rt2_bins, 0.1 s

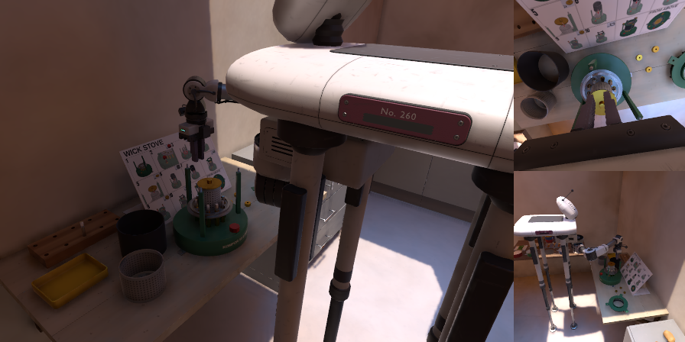R 644 -137 277, 1 0 -100, -1 -100 0, 17. Base. Camera -98 585 725, 52 -74 -44, -81 -59 3

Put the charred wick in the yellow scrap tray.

0 128 125 117 128 128 111 216 128 128 128
